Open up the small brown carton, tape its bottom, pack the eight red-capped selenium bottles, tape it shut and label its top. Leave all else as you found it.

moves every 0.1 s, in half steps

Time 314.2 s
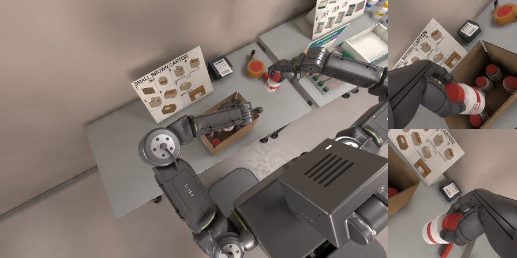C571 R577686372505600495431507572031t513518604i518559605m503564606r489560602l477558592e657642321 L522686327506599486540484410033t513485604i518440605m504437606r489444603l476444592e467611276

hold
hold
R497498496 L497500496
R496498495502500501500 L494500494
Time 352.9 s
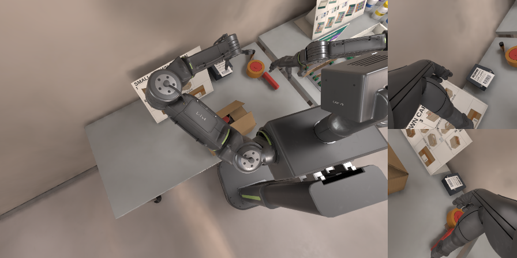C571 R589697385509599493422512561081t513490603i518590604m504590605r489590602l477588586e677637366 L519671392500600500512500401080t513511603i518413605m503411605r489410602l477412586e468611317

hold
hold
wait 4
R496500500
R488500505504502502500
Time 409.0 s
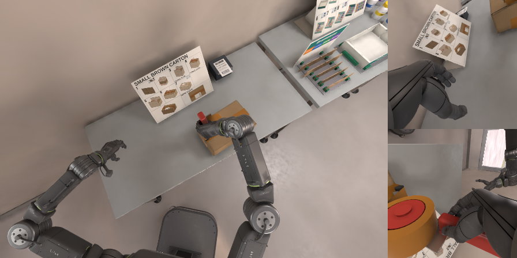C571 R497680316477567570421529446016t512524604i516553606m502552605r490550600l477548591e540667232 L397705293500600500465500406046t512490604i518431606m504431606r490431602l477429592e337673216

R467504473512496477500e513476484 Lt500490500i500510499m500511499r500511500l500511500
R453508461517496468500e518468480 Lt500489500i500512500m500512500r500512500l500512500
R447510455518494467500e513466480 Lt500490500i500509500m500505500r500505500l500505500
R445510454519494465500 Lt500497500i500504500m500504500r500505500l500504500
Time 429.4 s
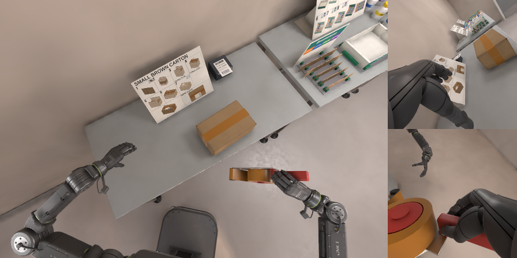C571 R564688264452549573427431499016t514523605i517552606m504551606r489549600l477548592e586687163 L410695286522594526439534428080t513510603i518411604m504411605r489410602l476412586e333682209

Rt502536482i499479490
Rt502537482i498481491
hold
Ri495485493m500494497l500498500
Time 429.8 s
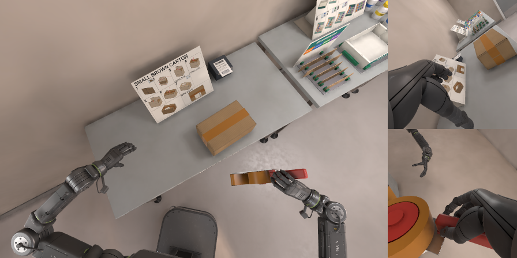C571 R563688264452549573428431499016t514520605i525548604m504550605r489550600l477549592e586687163 L410695287522594526439534428080t513510603i518411604m504411605r489410602l476412586e333682209

R499496497499500502500i492491496m500495497l500497499
Rt503540481i494489496m500496498
R497490496t502538482i497483493e499492502 L499494497e502490501
R497480496i498479491m500493497e500482500 L499484497e502478501
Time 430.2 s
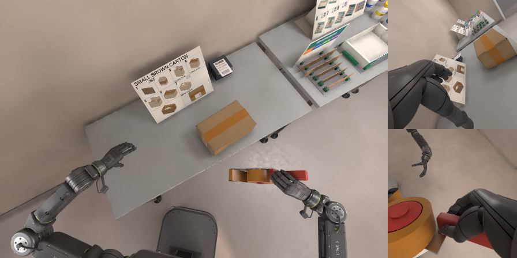C571 R563688264452549573428431499016t515524605i517553606m503552606r489550600l477549592e586687163 L410695287522594526439534428080t513510603i518411604m504411605r489410602l476412586e333682209

R497466496e500466500 L499468497e502464501
R499450497t500535483i501477489l501498499e499452502 L499452497e501452503
R499436497e501442503 L497438496e501442503
R499424497e501436503 L496426498e503434504
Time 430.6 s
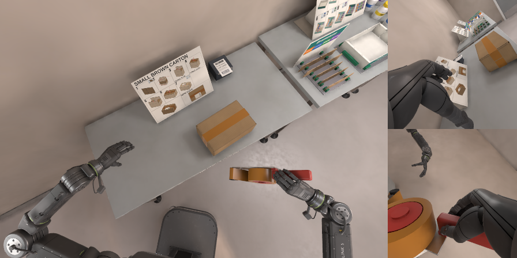C571 R563682264452549573428431499016t514523605i516552605m503551605r489549600l477548591e586681163 L410689287522594526439534428080t513510603i518411604m504411605r489410602l476412586e333676209

R497422496e501436503 L496426498e503432504
R497426496t500536483i500479491l501499500e499436502 L498430499e503434504
R497432496e499438502 L499434497e501436503
R499434497502500501500e499438502 L499436497e501436503
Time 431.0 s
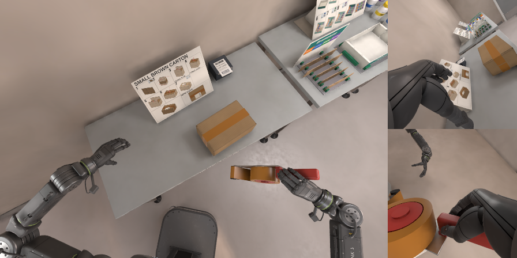C571 R563671264452549573428431499016t514523605i515552605m503551605r489549600l477548592e586671163 L410678287522594526439534428080t513510603i518411604m504411605r489410602l476412586e333666209

R499434497t499535483i502477490e499438502 L499436497e501436503
R499434497e499438502 L499438497e501436503
R499436497e499438502 L497438496e501436503
R497434496e499436502 L496436498e501436503
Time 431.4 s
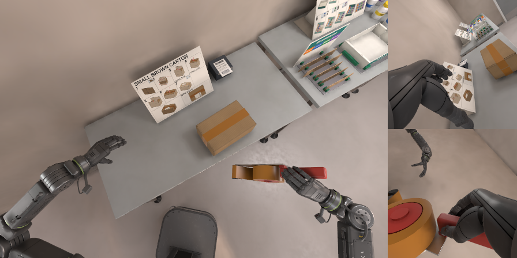C571 R563661264452549573428431499016t513523605i516552605m503551605r489550600l477549592e586662163 L410668287522594526439534428080t513510603i518411604m504411605r489410602l476412586e333656209

R497432496e499436502 L496434498e501434503
R497432496e499434502 L496436498e501434503
R499432497e501434503 L499434497e501434503
R499432497e501434503 L499434497e501434503
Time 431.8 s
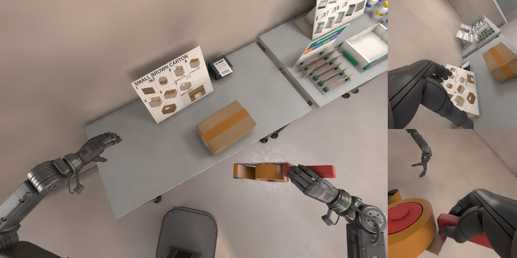C571 R563651264452549573428431499016t513523605i516552605m503551605r489550600l477549592e586652163 L410658287522594526439534428080t513510603i518411604m504411605r489410602l476412586e333647209

R499436497e499434502 L499438497e502434501
R497444496t499536483i501478490e500436500 L497446496e500436500
R497456496e500448500 L497458496e501452498
R497472496 Le500470500
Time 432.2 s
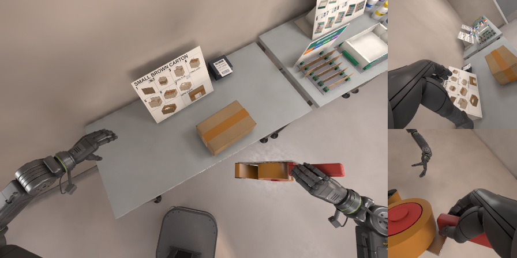C571 R563643264452549573428431499016t513523605i516551605m503551605r489550600l477549592e586642163 L410651287522594526439534428080t513510603i518411604m504411605r489410602l476412586e333637209

Ri500480491l500498499
hold
hold
Rt500537482i497484493
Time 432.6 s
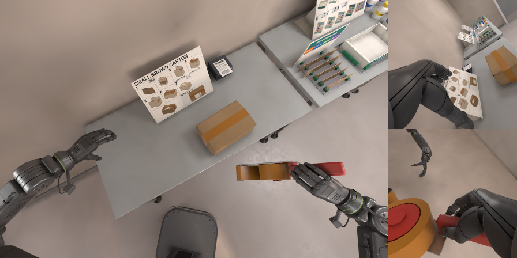C571 R563642264452549573428431499016t512521605i521550605m503551605r489550600l477550592e586641163 L410649287522594526439534428080t513510603i518411604m504411605r489410602l476412586e333636209

Rt500538482i496486494
hold
Ri498484493
Rt501538482i499482492r501493497 B502498501
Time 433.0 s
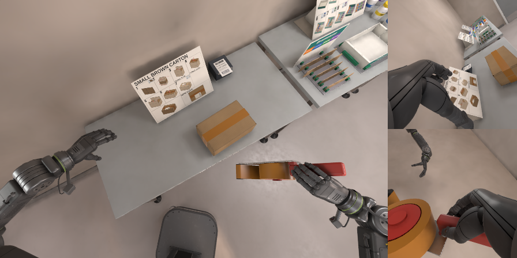C571 R563642264452549573428431499016t511522605i518550605m503551605r489550600l476550592e586641163 L410649287522594526439534428080t513510603i518411604m504411605r489410602l476412586e333636209

B505494503
B509489506
Ri502480491 B514484508
B519478511
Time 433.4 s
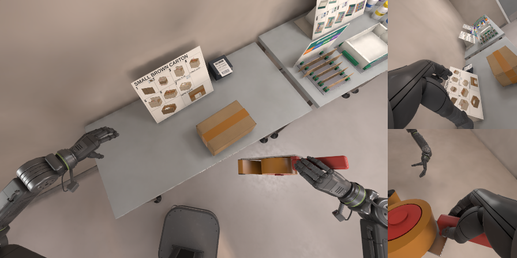C571 R566642268451549572428431498016t511522605i515550605m503551605r489550600l476550591e590641167 L412649288522594527441535427080t513510603i518411604m504411605r489410602l476412586e337636210

B523473513
Rt502538482i499484493 B526469516
B530465518
B534461520
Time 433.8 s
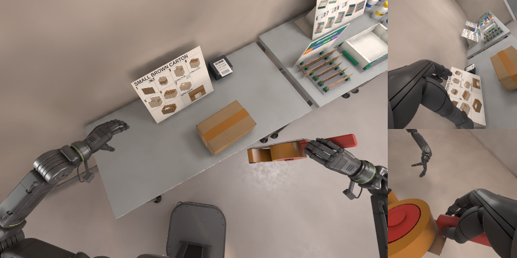C571 R575642281448549570428431495016t511521605i520549605m503551605r490550600l477550592e604641181 L421649295521594528444534425080t513510603i518411604m504411605r489410602l476412586e349636213

Rt502538482i497486494 B538457522
B540454524
B543450526
Rt503538482i497484493l501497500 B545448527
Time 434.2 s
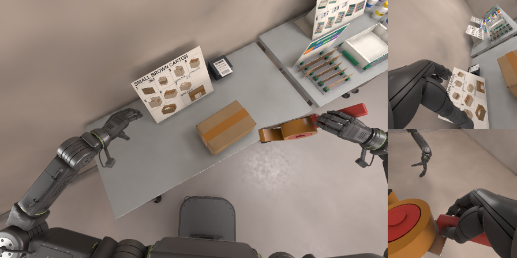C571 R588642302443549566429431490016t511521605i519550605m503551605r490550600l477550592e623641204 L433649305519594529449534421080t513510603i518411604m504411605r489410602l476412586e366636219

B548446528
B549445528
Ri500482492l501496499 B550443529
B551442530
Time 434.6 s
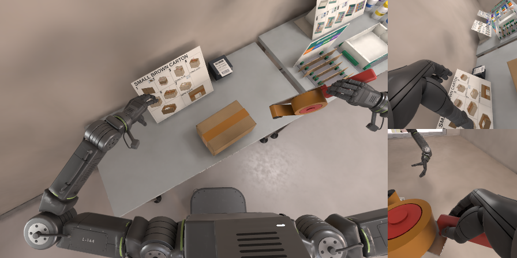C571 R603642332437549561430431483016t511522605i513550605m503551605r489550600l476549592e644641234 L448649321516594530456534417080t513510603i518411604m504411605r489410602l476412586e387636227

Ri502481491 B552442531
Ri503480491 B551442530
B550443529
Rt502539481i496487494l500497499 B549444529
